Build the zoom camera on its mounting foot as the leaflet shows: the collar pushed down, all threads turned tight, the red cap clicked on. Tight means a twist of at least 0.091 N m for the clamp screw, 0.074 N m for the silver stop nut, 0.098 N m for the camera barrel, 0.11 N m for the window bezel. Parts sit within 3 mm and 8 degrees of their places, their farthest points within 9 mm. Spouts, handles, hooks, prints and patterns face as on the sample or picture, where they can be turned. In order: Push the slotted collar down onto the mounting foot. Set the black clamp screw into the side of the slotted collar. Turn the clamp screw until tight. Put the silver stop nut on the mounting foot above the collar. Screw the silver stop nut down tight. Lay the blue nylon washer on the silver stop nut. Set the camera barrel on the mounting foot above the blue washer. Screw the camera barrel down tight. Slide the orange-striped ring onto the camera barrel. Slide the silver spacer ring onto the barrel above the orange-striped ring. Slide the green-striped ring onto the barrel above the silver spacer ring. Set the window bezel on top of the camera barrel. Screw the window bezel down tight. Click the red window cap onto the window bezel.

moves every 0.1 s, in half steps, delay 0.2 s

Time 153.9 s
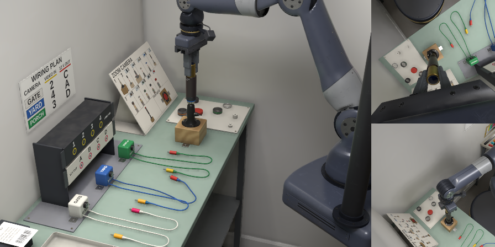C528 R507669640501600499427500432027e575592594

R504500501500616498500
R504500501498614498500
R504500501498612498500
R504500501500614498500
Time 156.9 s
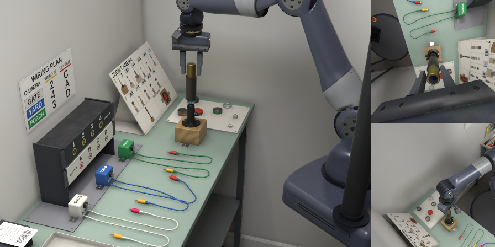C528 R507669640502600499400502501038e575592594

R502500498500386500500
R502498498500386500500
R502498500498384500500
R504498501498384500500
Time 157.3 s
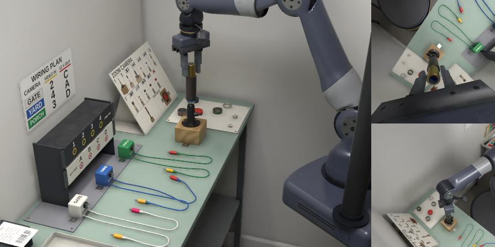C528 R507669640502600499435501424038e575593594

R504498501500384502500
R502498498500386502500
R502498498500388500500
R502500500500384500500
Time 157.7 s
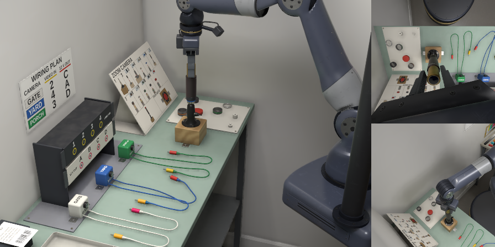C528 R507669640502600499516499401038e575592594

R502498500500386500500
R502498500500386500500
R502498498500386500500
R502500498498384500500
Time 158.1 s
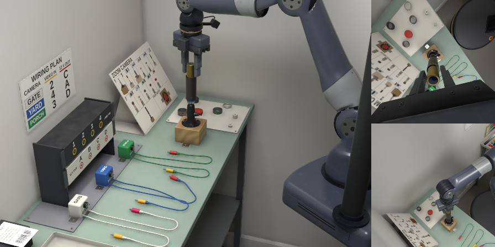C528 R507669640502600499586498448038e575592594

R502498500498384500500
R502498500500386502500
R502498500500400502500
R504498499500418500500
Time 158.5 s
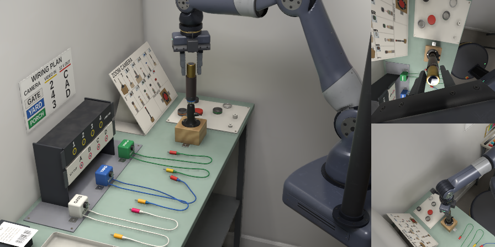C528 R507669640502600499595498533038e575593594

R502500500500444500500
R502498500500470500486
R502498500500486500500
hold
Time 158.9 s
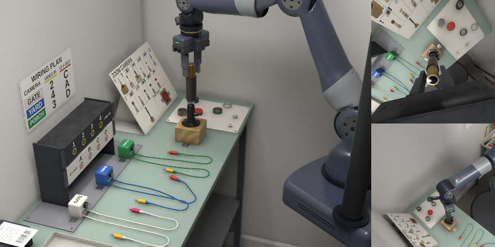C528 R507669640502600499570499571028e575593594

hold
R504498501500534500500
R504498501500566500495
R504498501500584500500
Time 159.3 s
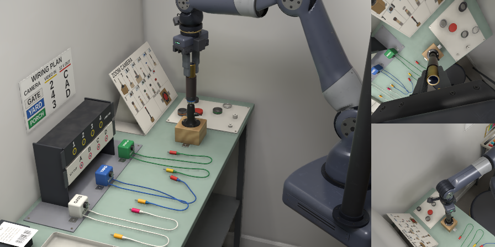C528 R507669640502600499581499559027e575593594

R504498501500594500500
R504498501502600500500
R504500501502600500500
R504500501502600500500
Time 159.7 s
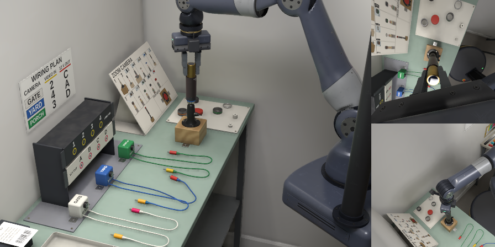C528 R507669640502600499600498501027e575593594

R504500501502600498500
R504500501502600498500
R504500501502600498500
R504500501502600498500
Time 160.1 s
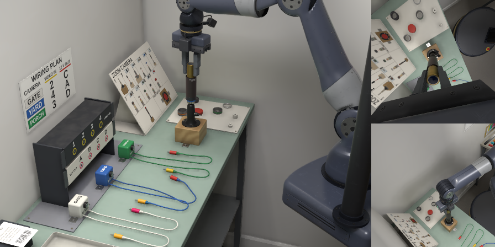C528 R507669640501600498573498432027e575592594

R504500501500598498500
R504500501500598498500
R504500501500600498500
R504500501500600498500
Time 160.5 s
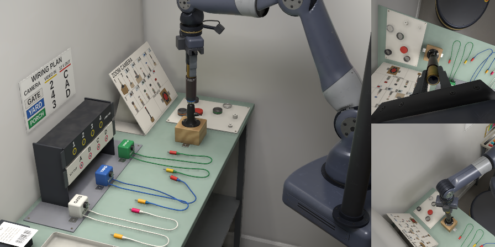C528 R507669640501600499507499400027e575592594

R504500501501598496500
R504500501501600496500
R504500501500602498500
R504500501500600498500
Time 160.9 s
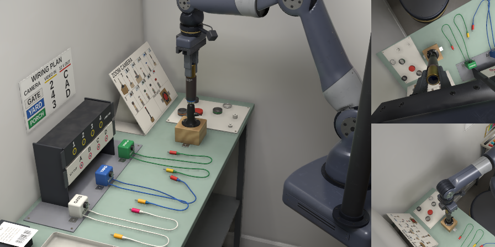C528 R507669640501600499436500423027e575592594

R504500501500600498500
R504500501500598498500
R504500501500598498500
R504500501498600498500
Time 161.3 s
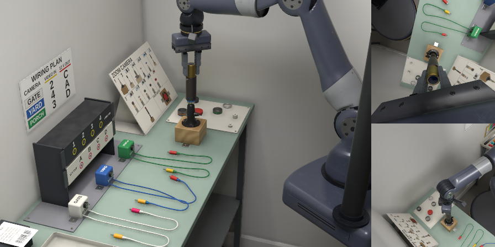C528 R507669640501600499401501488027e575592594

R504500501498600498500
R504500501498600498500
R504500501498600498500
R504500501498598498500
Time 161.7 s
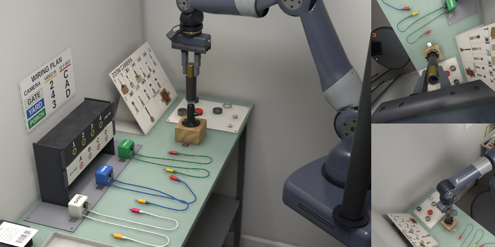C528 R507669640502600499420502560027e575592594

R504500501500598500500
R504500501500600500500
R504500501498598500500
R504500501500588500500
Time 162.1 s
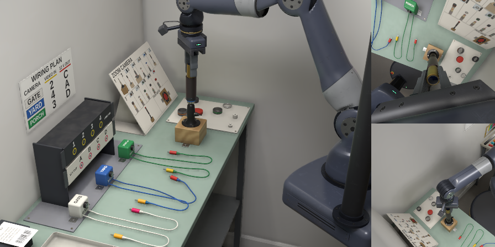C528 R507669640502600499482501598027e575592594

R504500501500572500500
R504500501500544500500
R504500501500518500500
R504500501500508500500
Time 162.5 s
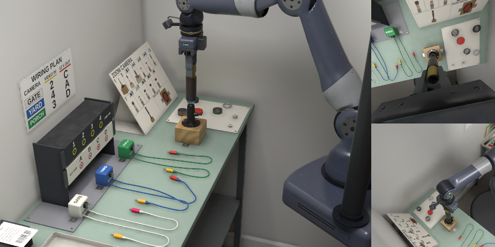C528 R507669640502600499534500594027e575592594

R504500501500506500500
R504500501500506500500
R504500501500504500500
hold
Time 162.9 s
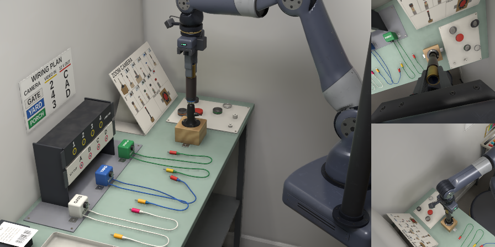C528 R507669640502600499540500592027e575592594

hold
R502498500500500500500
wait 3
R502498500500498500511
hold
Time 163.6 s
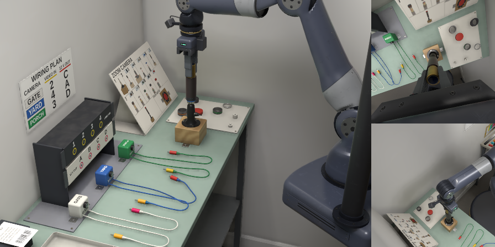C528 R507669640502600499541500591027e575593594

R502498500500500500500
hold
R504500499500486500500
R504500499500454500500
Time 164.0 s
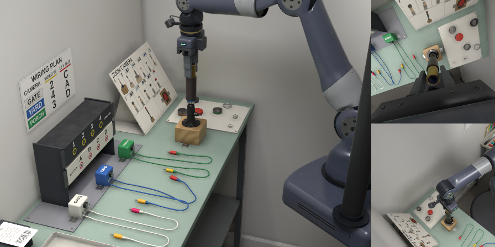C528 R507669640502600499541500591038e575593594

R504498499498424500500
R502498500498402500500
R502500500500392500500
R502500498500388502500
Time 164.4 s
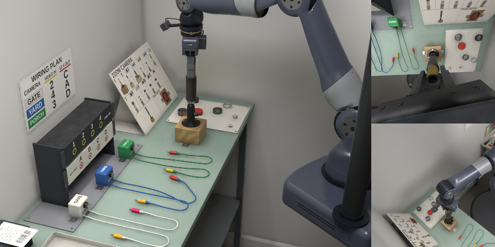C528 R507669640502600499490502599038e575593595

R502498498498388502500
R502498500500388500500
R502498500500388500500
R502498498500388500500
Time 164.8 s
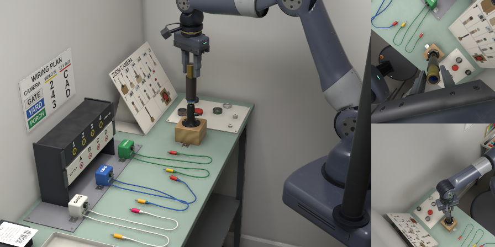C528 R507669640502600499419502558038e575593594

R504498501500390500500
R502498500498388500500
R502498500498386500500
R502500500500390500500
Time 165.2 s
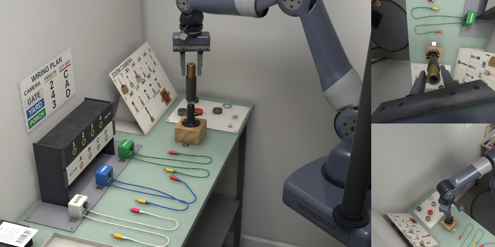C528 R507669640502600499403502477038e575593594

R502498498500390502500
R502498498498388500500
R504498501500388500500
R502500500500388500500
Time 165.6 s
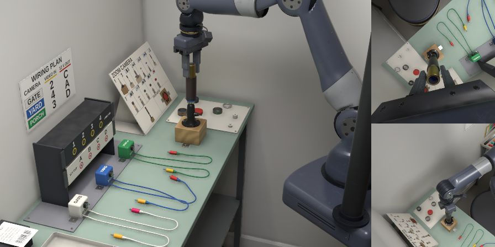C528 R507669640502600499453500412038e575593594

R502498500500388500500
R502498500498390500500
R502498498498388500500
R502500498500388502500
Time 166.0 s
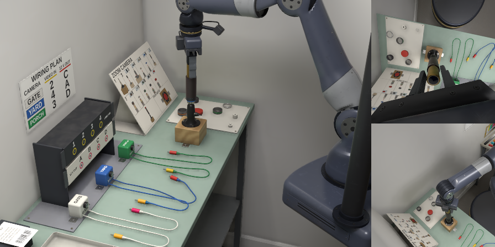C528 R507669640503600499535498406038e575593595

R502498498500388502500
R504498501500386500500
R502498500500392500500
R502498500500406500500
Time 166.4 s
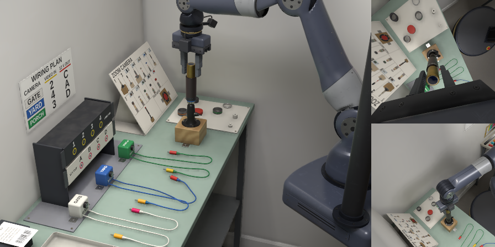C528 R507669640502600499597497474038e575592594

R502498500500426500500
R502500500500454500500
R502500498500476500485
hold
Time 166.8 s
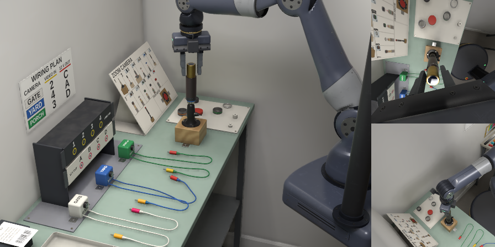C528 R507669640503600499598498519038e575593594

hold
hold
hold
hold
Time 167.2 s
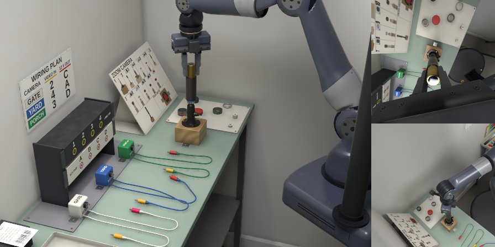C528 R507669640502600499597498523027e575593594

R504498501500530500495
R504498501500562500500
R504498501500582500500
R504498501500592500500
R504498501500598500500
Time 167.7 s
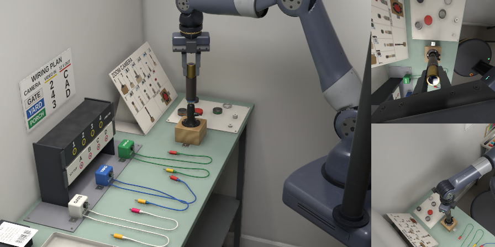C528 R507669640502600499597497476027e575593594

R504498501502598500500
R504498501502598500500
R504498501502596500500
R504498501502596500500
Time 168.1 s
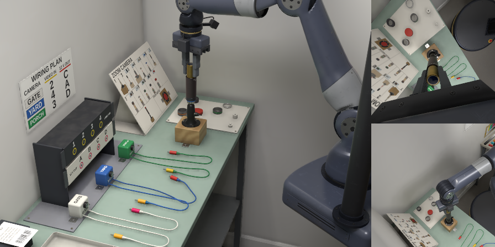C528 R507669640502600499563498422027e575593594

R504498501502598498500
R504498501500598498500
R504498501500598498500
R504498501502596498500
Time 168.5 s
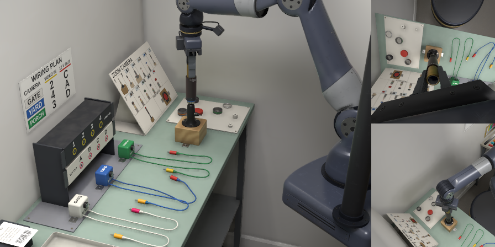C528 R507669640502600498494499400027e575593595

R506498501500596498500
R504498501500596498500
R504498501500596498500
R504498501500598498500
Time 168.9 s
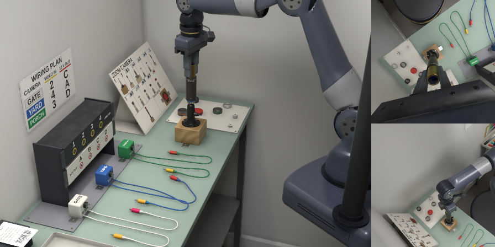C528 R507670640501600499429500429027e575592594

R504498501500596498500
R504498499500596498500
R504498499500596498500
R504498499500596498500
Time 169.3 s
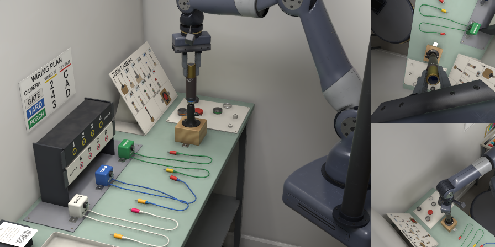C528 R507670640501600499400501495027e575592594

R504498501500596498500
R504498501500596498500
R502498500500484500500
hold
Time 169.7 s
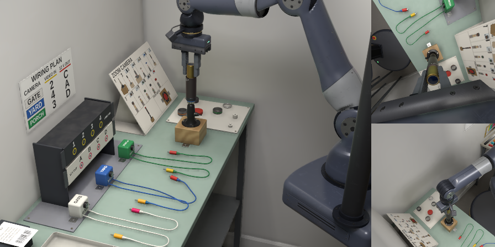C528 R507670640502600499421502561027e575592594

hold
hold
hold
R502498498500514502500
R502498498500530502500
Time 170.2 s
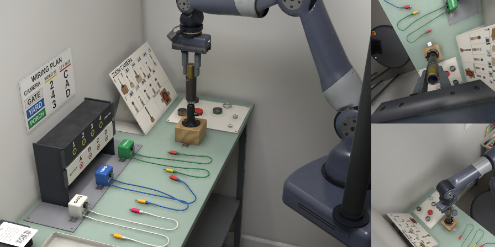C528 R507670640502600499409502541027e575592594

R500498498500538502500
R500498498500538502500
R500498498500534502500
R500498498500528502500
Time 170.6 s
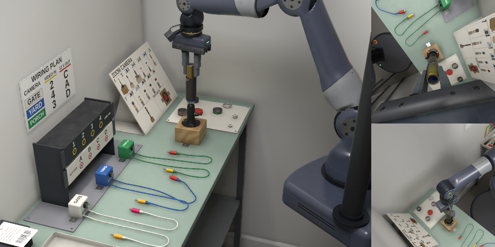C528 R507670640502600499422502562027e575592594

R500498498500518502500
R502498498500510502500
hold
hold
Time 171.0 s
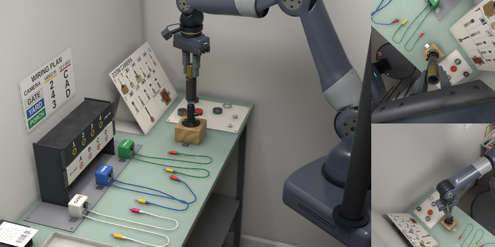C528 R507670640502600499429502570027e575592594

R502498500500504502514
hold
hold
hold
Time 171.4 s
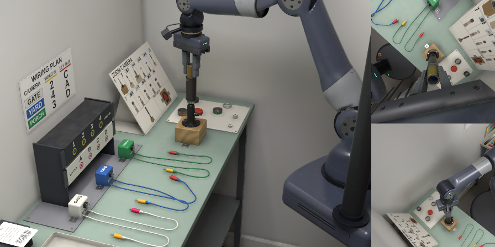C528 R507670640501600499430501571037e575592594

R502498498500502500500
hold
hold
hold
